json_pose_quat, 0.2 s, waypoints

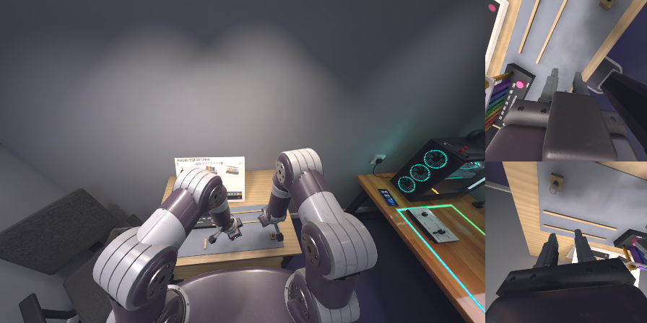R 388 -158 168, 35 -1 -94, -38 91 -15, 34. L 352 -8 146, 20 -21 -96, -93 -35 -12, 31. Base. Camera 24 -8 927, 72 -6 -70, -9 -100 0
{"right": {"position": [0.388, -0.158, 0.168], "rotation": [0.174, -0.207, 0.962, -0.042], "gripper": 0.034}, "left": {"position": [0.352, -0.008, 0.146], "rotation": [0.027, 0.809, -0.569, 0.146], "gripper": 0.031}, "base": [0.000, 0.000, 0.000]}

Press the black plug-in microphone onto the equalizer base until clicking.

{"right": {"position": [0.377, -0.210, 0.182], "rotation": [0.162, -0.195, 0.965, -0.064]}, "left": {"position": [0.350, -0.064, 0.135], "rotation": [0.064, 0.802, -0.574, 0.155]}}
